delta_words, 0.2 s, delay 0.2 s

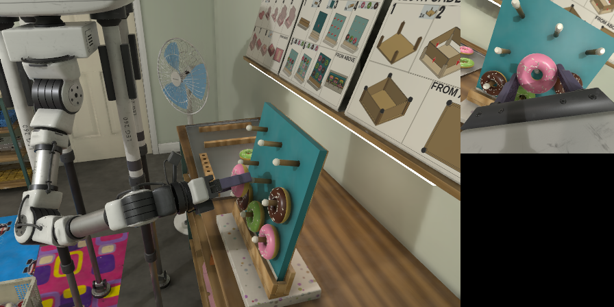R 11 396 664, 91 -1 42, 32 -62 -71, 74. Base. Camera 1430, -1 44 90, 100 2 0

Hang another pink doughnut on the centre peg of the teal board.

R right 30 down 6 away 9 close 2 B500500500
